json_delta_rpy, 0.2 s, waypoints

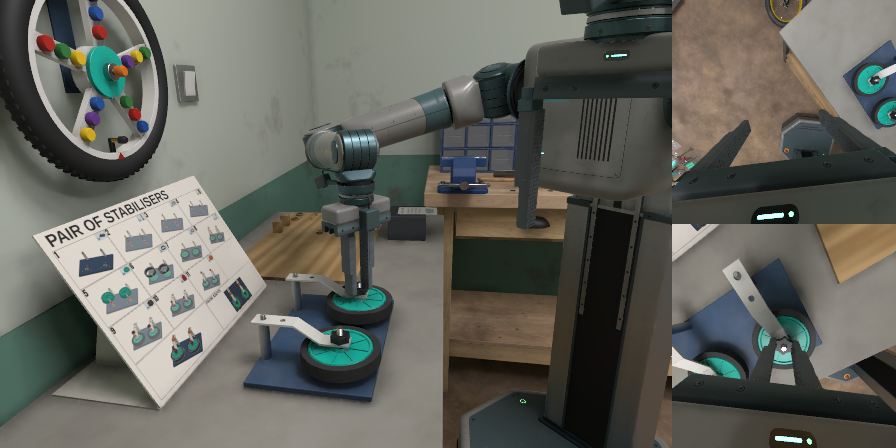R 549 -142 75, 0 0 -100, -99 -13 0, 28. L 563 300 304, 0 0 -100, 26 -97 0, 128. Base. Camera 978 519 442, -48 -83 -29, -86 51 -4

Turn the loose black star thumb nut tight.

{"right": {"position": {"x": -0.1, "y": 0.3, "z": 0.3}, "rotation": {"roll": 0.1, "pitch": -0.2, "yaw": -1.4}, "grip": 0.01}, "left": {"position": {"x": -0.1, "y": -0.1, "z": 0.1}, "rotation": {"roll": 0.1, "pitch": 0.0, "yaw": 0.0}}}
